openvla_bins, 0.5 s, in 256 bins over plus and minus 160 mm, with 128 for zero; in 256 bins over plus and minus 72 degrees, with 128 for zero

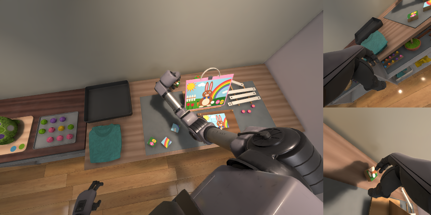R 90 -174 865, 29 41 87, 10 -91 40, 60, tips 15 10 124, 24 84 126, 5 85 125, -11 40 66, -27 38 60. L -320 443 612, 0 36 93, 13 92 -36, 60, tips 15 -9 124, 24 -84 126, 5 -84 126, -11 -40 66, -27 -38 59. Base. Head -39 69. Camera 828, 0 -36 -93

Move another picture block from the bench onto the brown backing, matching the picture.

142 100 151 129 145 159 157 128 128 128 128 128 128 128 128 128 128 128 128 128 128 128 128 128 128 128 128 128 159 128 128 128 128 128 128 128 128 128 128 128 128 128 128 128 128 128 128 128 128
